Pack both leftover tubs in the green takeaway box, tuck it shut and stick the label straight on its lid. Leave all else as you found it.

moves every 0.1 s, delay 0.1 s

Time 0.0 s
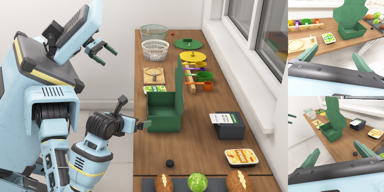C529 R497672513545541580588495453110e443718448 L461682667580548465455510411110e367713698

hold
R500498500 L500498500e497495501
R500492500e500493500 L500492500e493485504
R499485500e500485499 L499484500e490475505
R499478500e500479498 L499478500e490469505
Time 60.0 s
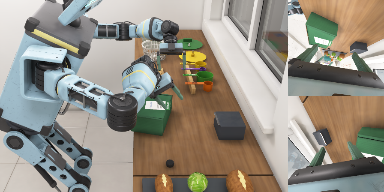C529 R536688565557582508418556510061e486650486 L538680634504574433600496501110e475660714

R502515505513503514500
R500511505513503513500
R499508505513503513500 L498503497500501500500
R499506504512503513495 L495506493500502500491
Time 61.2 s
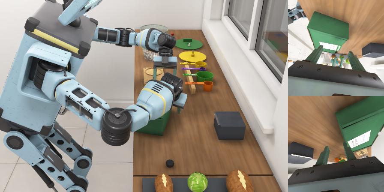C529 R536699571509585552408487537045e482660483 L527693619493574433599496485080e476668708

R499503504513504514500 L487518482500506500500
R499503504513504514495 L489516486500504500500
R500503504513503513500 L493514491500503500500
R500503504512503513500 L497511495
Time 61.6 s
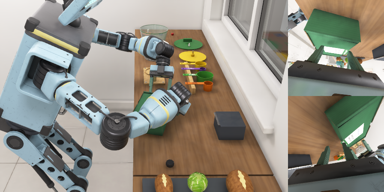C529 R535701573495574568415461537040e481666484 L521701611488574434597496477075e477672704

R500504504512503513500 L499509498
R501503503513503513496 L500508500
R501503503513504513500 L500507500e500499501
R501503504512504513497 L500508500
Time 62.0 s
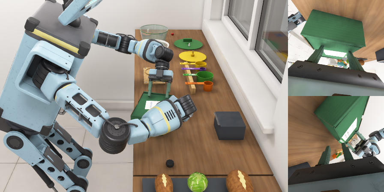C529 R536702574485555582429436530036e479673487 L520705610486574434597496475075e477674703

R501503503512503514500 L500508500501500500500
R502502503513503514500
R503502503513504513500
R502502502513503513496
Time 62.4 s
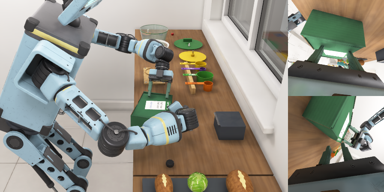C529 R536703576480535592446418519033e478680491 L520705610486574434597496475075e477673703

R502502502512503513500e498511508
R503502502511503512500
R502502502508502508500
R502501501505502505500
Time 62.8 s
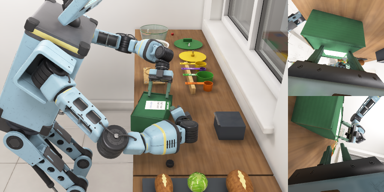C529 R536704577480515597462408506029e477685495 L520705610486573434597496475075e477673703

R501501500503501503500
hold
hold
R501500500
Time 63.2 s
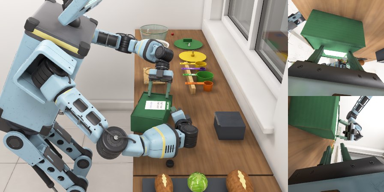C529 R537704577481510598466406503029e476686495 L520705610486573434597496475075e477673703

R501500501
R500501504
R499501507
R498502513
R497503518
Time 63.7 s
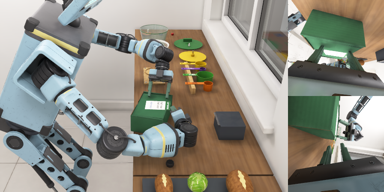C529 R536704579481510598466406503029e477686497 L520705610486574434597496475075e477673703

R496503519
R496503518
R497502515
R498501512
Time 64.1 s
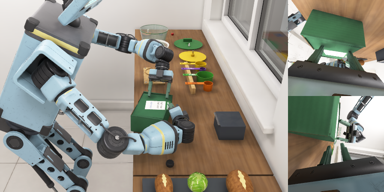C529 R534705587481510598466406503029e477688500 L520705610486573434597496475075e477673703

R499501508
R500502505
hold
hold
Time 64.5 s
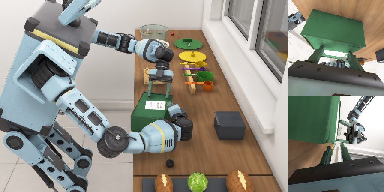C529 R533705591480510598466406503029e477689501 L520705610486574434597496475075e477673703

R501500500
hold
R501500500500500500471
hold
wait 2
